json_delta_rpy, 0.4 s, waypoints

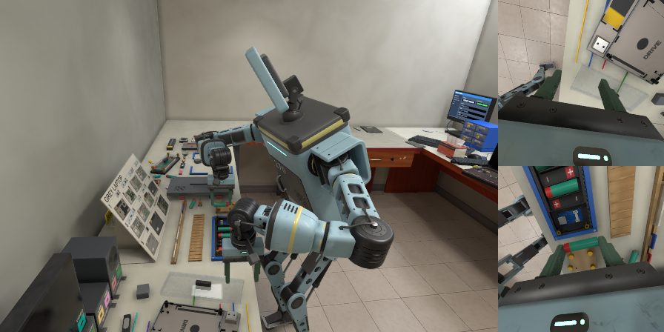R 366 -81 887, -1 1 -100, 96 -27 -1, 63. L 443 379 907, 0 1 -100, 96 -28 -1, 70. Base. Camera 689 991 1530, -35 -85 -39, -93 37 4

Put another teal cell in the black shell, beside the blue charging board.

{"right": {"position": {"x": 4.9, "y": 71.5, "z": -26.3}, "rotation": {"roll": -0.4, "pitch": -0.4, "yaw": 0.1}, "grip": 0.55}, "left": {"position": {"x": -0.3, "y": -0.3, "z": -0.4}, "rotation": {"roll": -0.3, "pitch": 0.0, "yaw": 0.0}}}
